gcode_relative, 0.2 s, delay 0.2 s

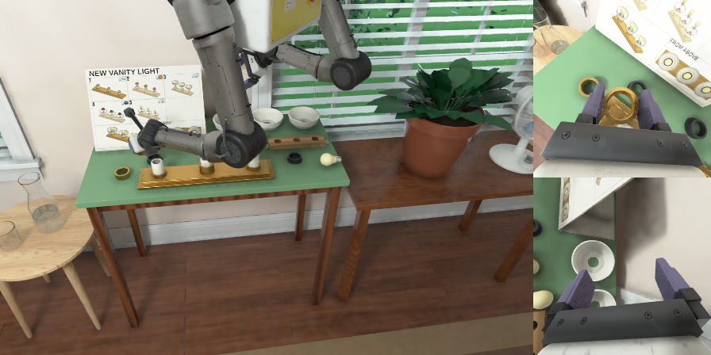R 268 -258 230, 72 19 -67, 64 -56 52, 94. L 368 193 125, 73 -27 -62, -35 -94 0, 51. Base. Camera -544 908 874, 39 -67 -63, -85 -52 2

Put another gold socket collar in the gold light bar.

T2 G91 G1 X-6.6 Y0.3 Z-15.9 A0.0 B0.0 C0.0 S40.9
